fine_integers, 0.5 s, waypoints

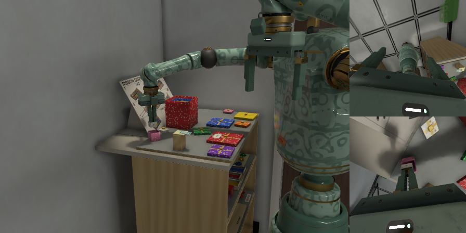R 615 -321 108, 1 -1 -100, -96 -27 0, 6. L 379 379 368, 1 0 -100, 50 -86 0, 110. Base. Camera 664 1004 502, -11 -95 -28, -99 12 -3
61491,-32096,10789,24984,-19011,132,618,37888,37879,36766,-30307,-8174,-103,11000,0,0,0

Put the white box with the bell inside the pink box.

61491,-32096,10389,24991,-19029,166,1000,37820,37870,36736,-30315,-8203,-121,11000,31,17,6
